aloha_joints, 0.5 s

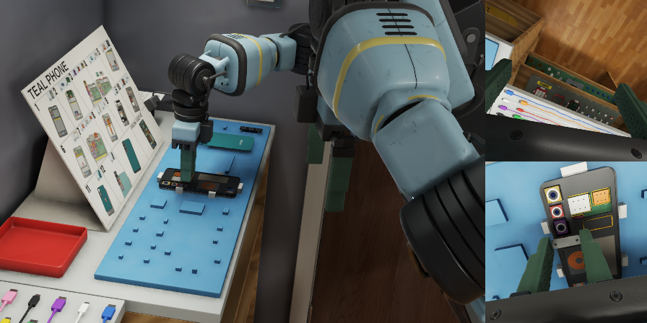R joints 123 70 -94 109 -89 89 53, 469 -385 54, 0 1 -100, -25 -97 -1, 29. L joints 160 40 -82 115 -46 105 -97, 330 157 335, 0 0 -100, 0 100 0, 110. Torso joints 379. Base. Camera 538 923 744, -12 -88 -45, -99 10 7
[2.784, 0.697, -1.425, 1.999, -0.803, 1.841, -1.687, 1.00, 2.146, 1.224, -1.645, 1.900, -1.547, 1.550, 0.929, 0.27, 0.379, 0.000, 0.000, 0.000]

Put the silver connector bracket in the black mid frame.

[2.784, 0.697, -1.425, 1.999, -0.803, 1.842, -1.687, 1.00, 2.115, 1.294, -1.642, 1.867, -1.566, 1.531, 0.835, 0.25, 0.379, 0.000, 0.000, 0.000]
